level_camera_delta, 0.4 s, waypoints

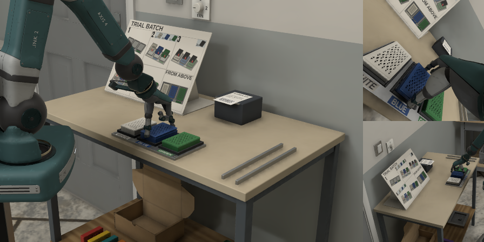R -63 540 1372, 6 100 -7, 67 2 74, 65, tips 15 -8 124, 15 100 125, 6 44 70. Base. Camera 581, 0 35 94, 100 0 0

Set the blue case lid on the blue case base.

R499504505501500501485t499502501i500496501m500500500 B500500500
